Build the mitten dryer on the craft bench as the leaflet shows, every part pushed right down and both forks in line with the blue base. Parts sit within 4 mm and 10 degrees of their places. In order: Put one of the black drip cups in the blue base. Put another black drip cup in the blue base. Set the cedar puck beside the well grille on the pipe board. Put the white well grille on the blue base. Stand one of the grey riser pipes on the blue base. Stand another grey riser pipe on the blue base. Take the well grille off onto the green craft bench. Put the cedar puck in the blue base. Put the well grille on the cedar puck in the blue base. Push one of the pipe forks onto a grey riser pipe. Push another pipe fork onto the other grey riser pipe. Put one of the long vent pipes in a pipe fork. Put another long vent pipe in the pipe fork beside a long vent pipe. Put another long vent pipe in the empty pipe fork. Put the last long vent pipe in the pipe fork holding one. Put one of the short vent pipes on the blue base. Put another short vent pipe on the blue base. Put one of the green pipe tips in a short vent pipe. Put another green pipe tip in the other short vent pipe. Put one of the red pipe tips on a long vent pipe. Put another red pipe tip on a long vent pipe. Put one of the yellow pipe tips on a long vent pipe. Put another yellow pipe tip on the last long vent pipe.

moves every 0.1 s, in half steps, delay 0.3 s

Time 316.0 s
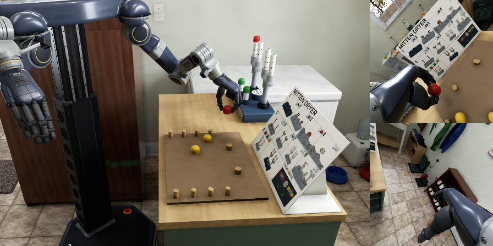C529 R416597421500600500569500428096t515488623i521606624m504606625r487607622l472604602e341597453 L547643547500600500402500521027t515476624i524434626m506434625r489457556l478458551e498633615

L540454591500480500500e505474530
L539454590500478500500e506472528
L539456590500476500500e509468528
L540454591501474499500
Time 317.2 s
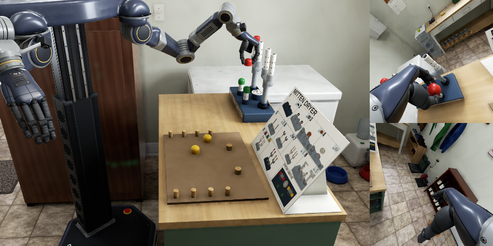C529 R416597421500600500569500428096t515488623i521606624m504606625r487607622l472604602e341597453 L575613606500600500405500467027t515476624i524434626m506434625r489457556l478458551e502614634

L539454590501464499500m500506498
L539454590501464499500i498510497e520440502
L537454588501466499500e521436498
L536454587501470499500e522432494
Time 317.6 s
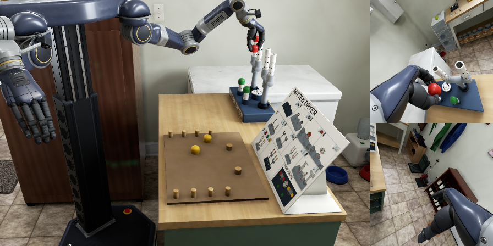C529 R416597421500600500569500428096t515488623i521606624m504606625r487607622l472604602e341597453 L585603628499600499420499440027t515476624i524434626m506434625r489457556l478458551e508600636

L536458581501474499500e522432488
L531470569501480499500
L522484552503486497500
L513500532504492498500
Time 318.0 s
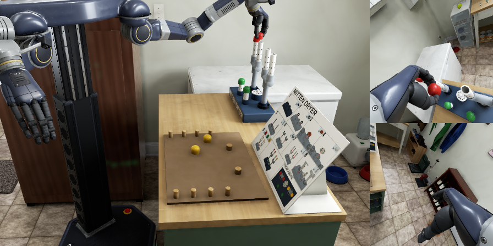C529 R416597421500600500569500428096t515488623i521606624m504606625r487607622l472604602e341597453 L594593647499600499436499423027t515476625i524434626m506435625r489457556l478458551e512585635

L506510517503496500500
L500512508501498499500
L497510503
hold
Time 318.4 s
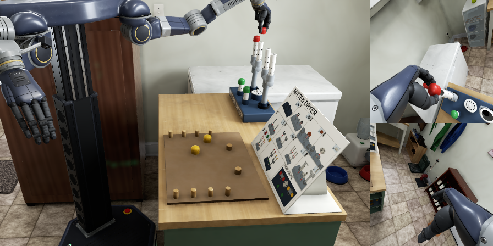C529 R416597421500600500569500428096t515488623i521606624m504606625r487607622l472604602e341597453 L598592655499600500442499419027t515476625i524434626m506435625r489457556l478458551e514580633

hold
hold
L497498500
hold
